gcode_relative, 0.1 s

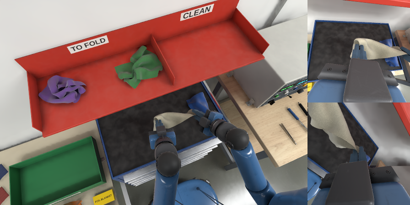R 474 -117 231, 80 20 -56, 57 -52 63, 6. L 480 56 254, 79 -18 -59, -21 -98 1, 2. Base. Camera 238 157 991, 42 -14 -90, -37 -93 -2

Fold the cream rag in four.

T1 G91 G1 X-1.8 Y-0.2 Z-0.7 A0.0 B0.0 C0.0 S4.8
T2 G91 G1 X-1.3 Y-0.5 Z-3.1 A0.1 B0.2 C0.3 S3.1
